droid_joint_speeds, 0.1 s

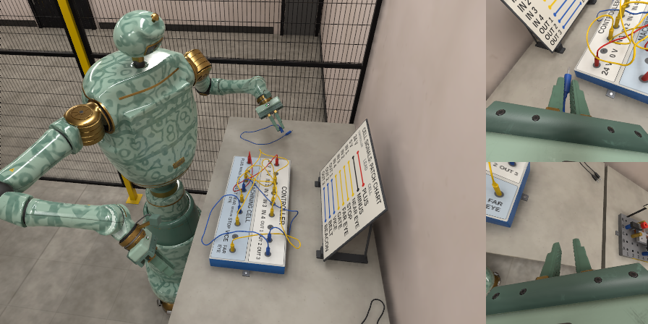R joints 81 83 -95 123 -144 45 -12, 478 -347 187, 68 18 -71, 66 -55 50, 22. L joints -35 31 42 131 -126 68 101, 338 417 158, 77 -26 -59, -56 -71 -43, 12. Torso joints 408. Base. Camera 961 -602 1024, -47 58 -67, 79 62 -2

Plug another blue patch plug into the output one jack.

[0.00, 0.00, 0.00, 0.00, 0.00, 0.00, 0.00, 0.80, 0.22, 0.43, -0.40, 0.15, 0.00, -0.11, -0.48, 1.00, 0.000, 0.000, 0.000, 0.00]
